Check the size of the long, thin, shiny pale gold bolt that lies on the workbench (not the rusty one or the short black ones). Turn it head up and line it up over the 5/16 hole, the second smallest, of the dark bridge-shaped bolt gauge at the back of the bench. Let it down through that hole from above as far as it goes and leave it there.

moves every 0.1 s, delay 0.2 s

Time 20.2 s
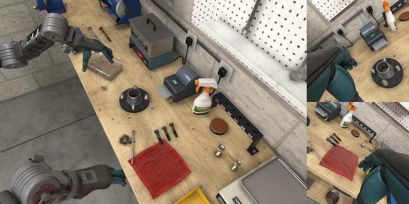C551 R460663299499600500588500547096t515488623i521606624m504606625r487607622e382616216 L442656421500600499412500453096t515512623i521394624m504394625r487393622e348658434

hold
Rm500498500
Ri498500500m500481499r500489501
Ri496500500m500456485r500458494
Ri495500500m502446462r502437467
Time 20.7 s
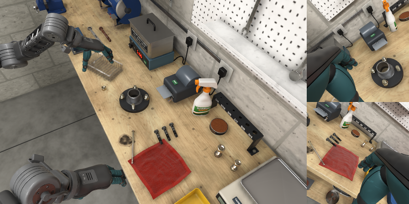C551 R460663299499600500588500547096t515488623i521606624m504604625r487606622e382616216 L442656421500600499412500453096t515512623i521394624m504394625r487393622e348658434

Rm502461457r503451448
Ri498500500m502484471r502480459
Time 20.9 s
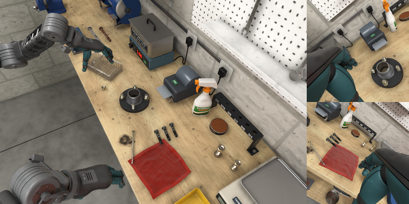C551 R460663299499600500588500547085t515488623i518605624m504570616r487575619e382616216 L442656421500600499412500453096t515512623i521394624m504394625r487393622e348658434

Rr501497481
Rm500499494r500499493
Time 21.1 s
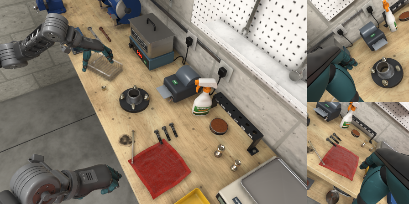C551 R460663299499600500588500547071t515488623i516604624m506544581r490540574e382616216 L442656421500600499412500453096t515512623i521394624m504394625r487393622e348658434

Rm500500495r500500495
Re502508499
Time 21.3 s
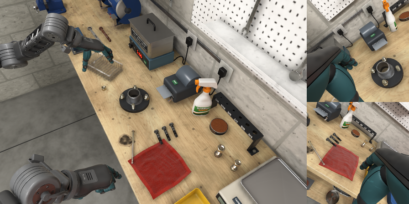C551 R460663299499600500588500547072t515488623i515605624m506544579r490539571e382616216 L442656421500600499412500453096t515512623i521394624m504394625r487393622e348658434

Re504522497
Re506532497
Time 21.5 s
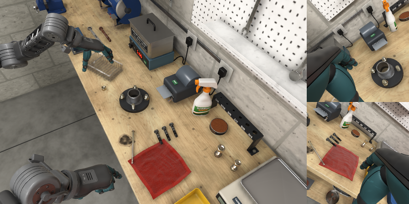C551 R460663299499600500588500547072t515488623i515606624m506544575r490539567e382617215 L442656421500600499412500453096t515512623i521394624m504394625r487393622e348658434

Re507534499
R500500500e507530501
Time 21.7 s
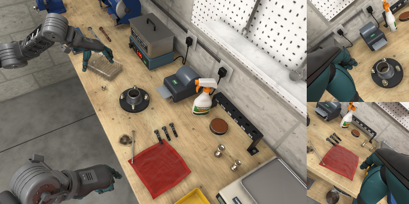C551 R460663299499600500588500547072t515488623i515606624m506544574r490540567e383623215 L442656421500600499412500453096t515512623i521394624m504394625r487393622e348658434

Re505522501
hold
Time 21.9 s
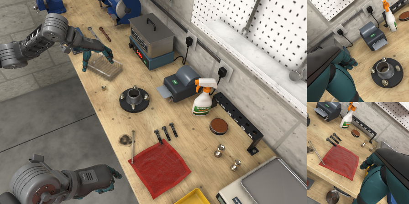C551 R460663299500600500588500547072t515488623i515606624m506544574r490540566e385629215 L442657421500600499412500453096t515512623i521394624m504394625r487393622e348658434

R500502501t500505501i500495501
R501504508500501500500t500512502i500489502e513539510
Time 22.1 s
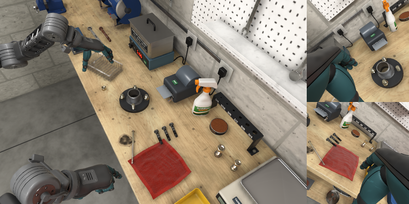C551 R460663299500600501588500547072t515488623i515606624m506544574r490540566e385632215 L442656421500600499412500453096t515512623i521394624m504394625r487393622e348658434

R503506517500503501500t500514501i500486500e523556521
R505508530500505501500t500511498i500487494e531558534
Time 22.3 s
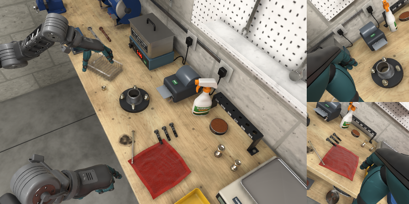C551 R460664299500600500588500547067t515491624i515602625m506544574r490540566e387637216 L442656421500600499412500453096t515512623i521394624m504394625r487393622e348658434

R508512541499507500500t500510492i500488488
R510517550499508500500t500512484i500489484
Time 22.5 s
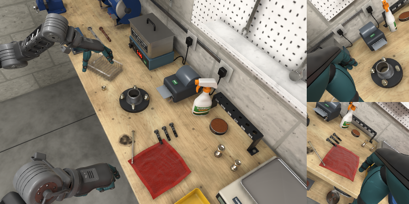C551 R461665303499600501589500545051t515501625i515591625m506544574r490540566e393649222 L442656421500600499412500453096t515512623i521394624m504394625r487393622e348658434

R510518555499509500500t501510485i501490489
R510520555500510499500t501511490i501490495
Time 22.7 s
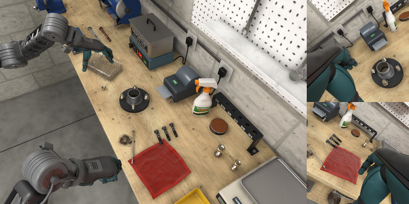C551 R463667311499600500592501540040t515508620i515582616m506544574r490540566e400658232 L442656421500600499412500453096t515512623i521394624m504394625r487393622e348658434

R510521554500510499500t501511496i501491499
R510523552500510499500t501508499
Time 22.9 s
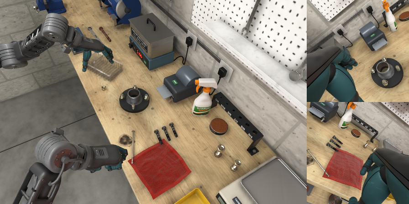C551 R465671322499600500594501534029t516515609i516576608m506544574r490540566e406663243 L442656421500600499412500453096t515512623i521394624m504394625r487393622e348658434

R510524552499509500500t500502500i500496500
R510527551499509500500t500499500i500498500
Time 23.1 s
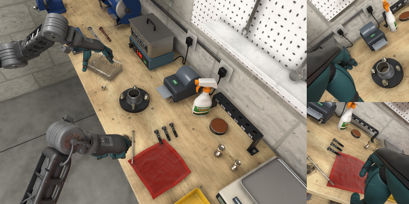C551 R467675333499600500596500527019t517523607i517570608m506544574r490540566e409667254 L442656421500600499412500453096t515512623i521394624m504394625r487393622e348658434

R510529550500509499500t500499500
R510532547500510499500t500503500
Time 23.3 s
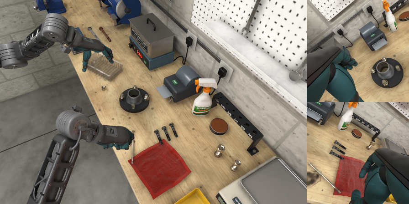C551 R469680343499600500598501521017t517524607i517568608m506544574r490540566e412669264 L442656421500600499412500453096t515512623i521394624m504394625r487393622e348658434

R509535545500510499500t500503498i501496498m500500499r500501499
R508537541500509499500t500503500i500500499m500500501
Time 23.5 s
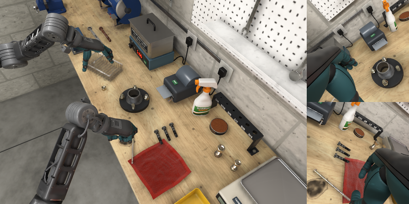C551 R471686353500600500599500515017t517523607i517567608m506544574r490540566e413672274 L442656421500600499412500453096t515512623i521394624m504394625r487393622e348658434

R506537534500506499500t500501500i500501500m500500501
R504534525500504500500
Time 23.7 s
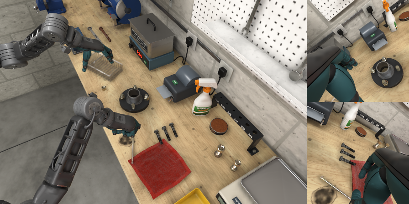C551 R473693362500600500600500507013t517526606i518565607m506543574r490540566e412673283 L442656421500600499412500453096t515512623i521394624m504394625r487393622e348658434

R503528517r500500501
R502519510
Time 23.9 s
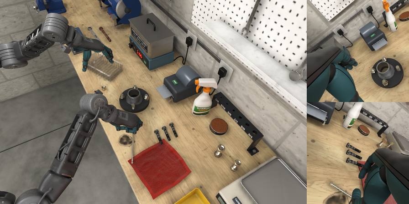C551 R475701369500600500600500503014t517527606i517567607m506543575r490541565e411675288 L442656421500600499412500453096t515512623i521394624m504394625r487393622e348658434

R502509504
R501502501
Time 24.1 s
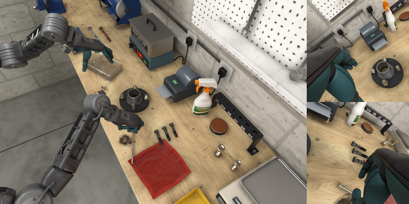C551 R475705372499600500600501503014t517527606i517567608m506543575r490541566e411676291 L442656421500600499412500453096t515512623i521394624m504394625r487393622e348658434

hold
hold
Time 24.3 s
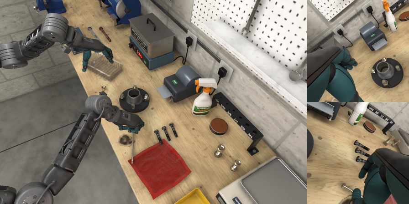C551 R476707372500600500600500503014t517527606i517567608m506543575r490541566e410676291 L442656421500600499412500453096t515512623i521394624m504394625r487393622e348658434

R501506498495500499500
R503512497488500499500
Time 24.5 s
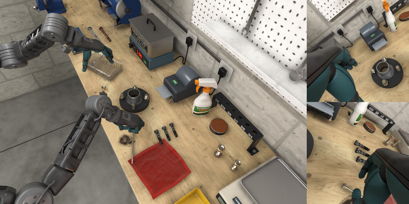C551 R476707372500600500600500503014t517527606i517567608m506543575r490541566e410676291 L442656421500600499412500453096t515512623i521394624m504394625r487393622e348658434

R504518498484500499500
R504519500483500499500
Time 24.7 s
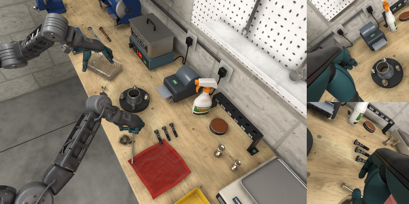C551 R476709371500600493600500503014t517527606i517567608m506543575r490541566e411675293 L442657421500600499412500453096t515512623i521394624m504394625r487393622e348658434

R502518500484500499500
R500515500487500500500
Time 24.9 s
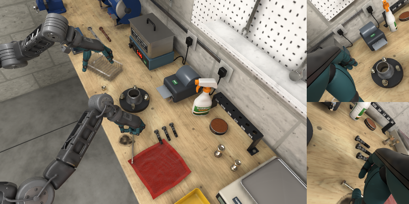C551 R477713371501598481600500502014t517527606i517567608m506543575r490541566e410674298 L442656421500600499412500453096t515512623i521394624m504394625r487393622e348658434

R500508500492500500500
hold
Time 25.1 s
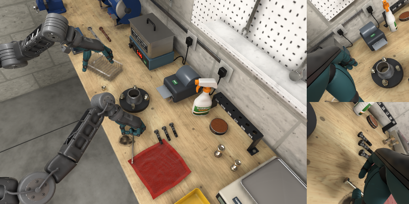C551 R477716370501595470600500502014t517527606i517567608m506543575r490541566e410673302 L442656421500600499412500453096t515512623i521394624m504394625r487393622e348658434

hold
hold
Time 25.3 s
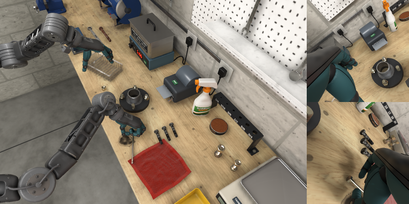C551 R477717370501595469600500503014t517527606i517567608m506543575r490541566e410673303 L442656421500600499412500453096t515512623i521394624m504394625r487393622e348658434

R500501500
R501502500501501500500
R501503499
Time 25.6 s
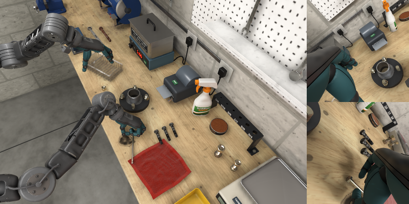C551 R477716370501595469600500503014t517527606i517567608m506543575r490541566e410673303 L442656421500600499412500453096t515512623i521394624m504394625r487393622e348658434

R501504499
R500506500
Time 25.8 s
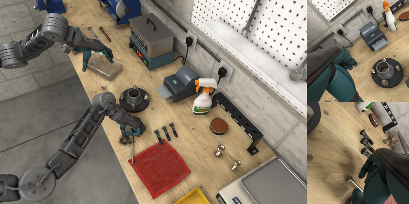C551 R477717370501595470600500502014t517527606i517567608m506543575r490541566e410673303 L442656421500600499412500453096t515512623i521394624m504394625r487393622e348658434

R500507500
R500507500
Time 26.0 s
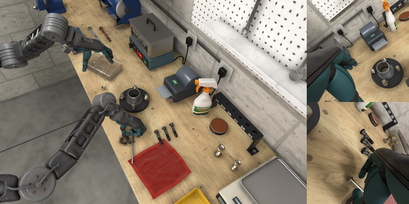C551 R478718370501595470600500502014t517527606i517567608m506543575r490541566e409674303 L442656421500600499412500453096t515512623i521394624m504394625r487393622e348658434

R500506500
R500500500
